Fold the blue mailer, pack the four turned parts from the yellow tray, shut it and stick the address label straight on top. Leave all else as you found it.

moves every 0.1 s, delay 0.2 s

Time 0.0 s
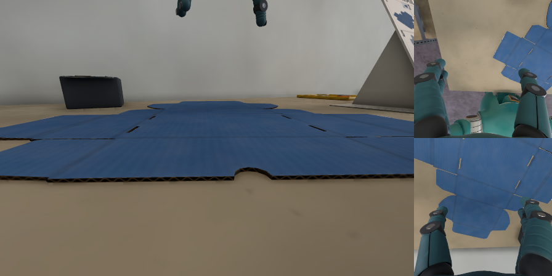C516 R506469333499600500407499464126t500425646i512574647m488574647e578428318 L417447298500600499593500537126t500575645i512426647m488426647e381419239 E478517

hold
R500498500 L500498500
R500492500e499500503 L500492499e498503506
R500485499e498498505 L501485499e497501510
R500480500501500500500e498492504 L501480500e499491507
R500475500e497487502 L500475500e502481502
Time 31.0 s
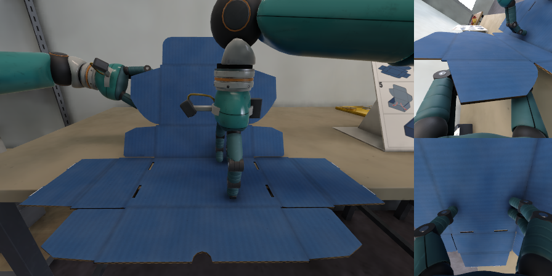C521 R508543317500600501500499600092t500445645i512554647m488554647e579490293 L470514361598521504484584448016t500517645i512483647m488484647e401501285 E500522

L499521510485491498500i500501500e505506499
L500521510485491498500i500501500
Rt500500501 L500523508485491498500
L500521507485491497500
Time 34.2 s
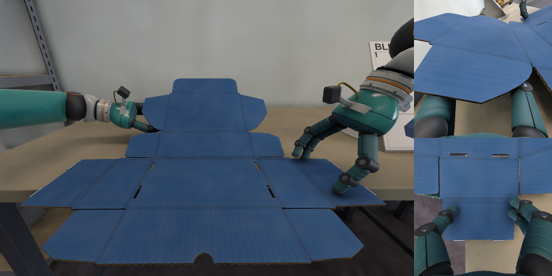C521 R552543319457590502496496600092t500445646i512554647m488553646e624486259 L470535371595521522511545411015t500517645i512485647m488484647e407506285 E500522

L501478496516509503500
Rm500502501 L500478494515509503500
L501478493516509503500
L502480492516509502500
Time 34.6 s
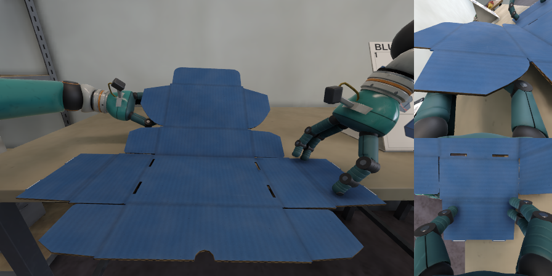C521 R552543319456590502496496600092t500445645i512554647m488553646e624486259 L470527368597521516500563422015t500517645i512484647m488484647e406504286 E500522

L501480490515509502500
L501481488515509502500e489492498
Rm500503501 L501482487515509502500
L501482486515509503500
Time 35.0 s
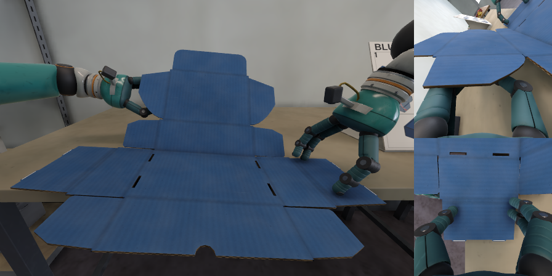C521 R552543319456590502495496600092t500445645i512554647m488553646e624486259 L470518364597521508488579440016t500517645i512484647m488484647e403501285 E500522

L501483485515510504500
Rm500503501 L501484484515510505500
L501485484514510504500
L501487482514510504500
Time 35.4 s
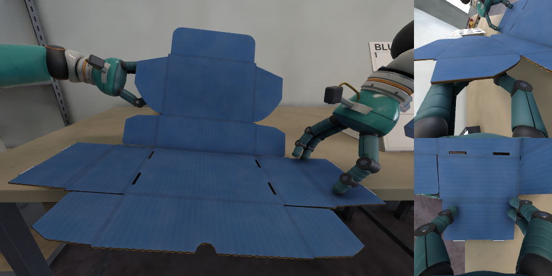C521 R552543319456590502495495600092t500445645i512554647m488553646e624486259 L470510357597524500478590463016t500517645i512484647m488484647e398498284 E500522

Rm500504501 L502487481515511503500
L501488480515511503500
L501491477513510503500
L502495468509507506500e478495485
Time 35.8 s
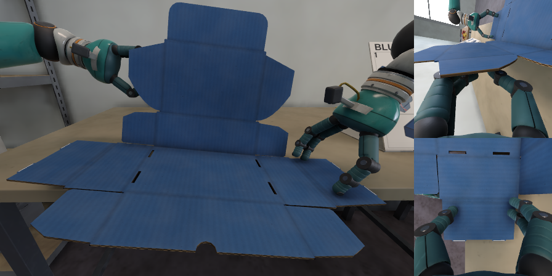C521 R552543319457590502495495600092t500445645i512554647m488553647e624486259 L470504349595530492469594488016t500517645i512484647m488484647e394496283 E500522

Re498501502 L503501457505504510500e470493477
Rm500505501 L502508452502502511500e470493474
L502513453501501511500e473492474
L503520456501500512500
